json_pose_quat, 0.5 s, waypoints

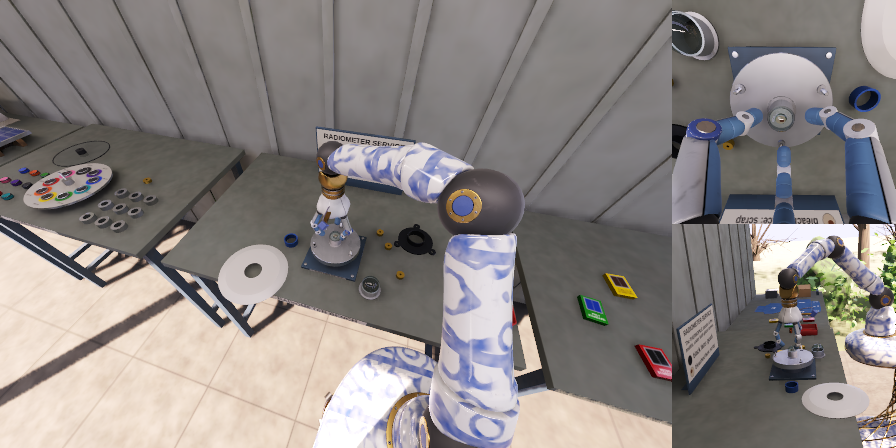R 467 314 119, 0 -1 -100, 49 87 0, 56, tips 0 -36 146, 31 18 146, -31 18 147. Base. Head 17 48. Camera 15 173 672, 64 19 -74, 29 -96 0
{"arm": {"position": [0.467, 0.314, 0.119], "rotation": [0.002, 0.254, 0.967, -0.003], "gripper": 0.056, "thumb": [0.000, -0.036, 0.146], "index": [0.031, 0.018, 0.146], "middle": [-0.031, 0.018, 0.147]}, "base": [0.000, 0.000, 0.000], "head": [0.289, 0.839]}

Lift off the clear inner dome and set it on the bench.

{"arm": {"position": [0.467, 0.310, 0.085], "rotation": [0.001, 0.254, 0.967, -0.005], "index": [0.032, 0.018, 0.146]}, "head": [0.287, 0.839]}
